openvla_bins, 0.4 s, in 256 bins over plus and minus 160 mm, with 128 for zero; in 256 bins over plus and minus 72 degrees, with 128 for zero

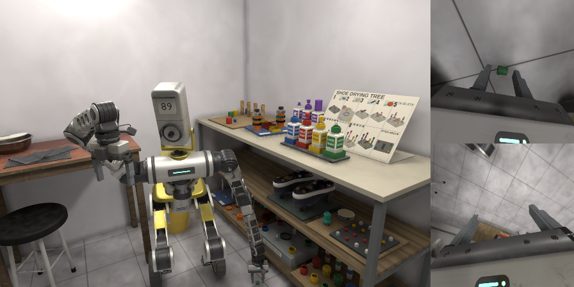R -309 110 844, 5 95 29, 92 7 -38, 110. L 240 773 1543, 4 96 29, -100 3 4, 46. Base. Camera 1231, -4 -95 -30

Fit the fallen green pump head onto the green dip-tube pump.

128 128 128 128 128 128 255 129 135 130 128 128 128 108 128 128 128
